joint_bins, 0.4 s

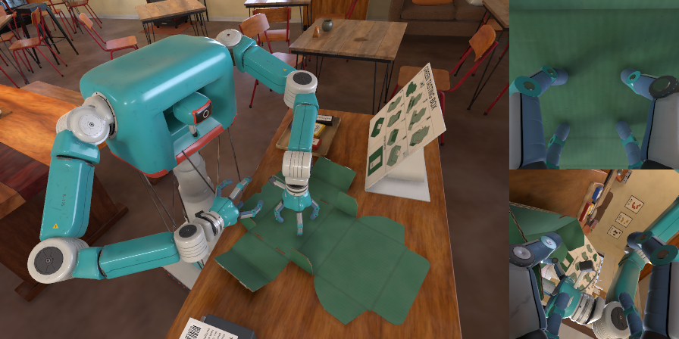R joints 29 51 -43 109 133 -45 -65, 366 -86 124, -8 99 -15, 27 16 95, 93, tips 0 -53 123, 54 0 123, 0 53 124, -53 0 123. L joints 80 13 -79 64 81 -79 17, 490 -5 15, 1 -1 -100, -65 76 -1, 86, tips 0 46 123, 46 0 123, 0 -53 124, -48 0 123. Torso joints 406. Base. Camera 768 -484 719, -49 56 -67, 79 60 -8

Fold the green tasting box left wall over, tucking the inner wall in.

133 117 134 100 146 124 149 190 128 127 128 128 128 128 128 128 128 128 128 128 128 128 128 128 128 128 128 113 128 115 126 102 128 125 128 146 126 152 128 125 128 128 128 128
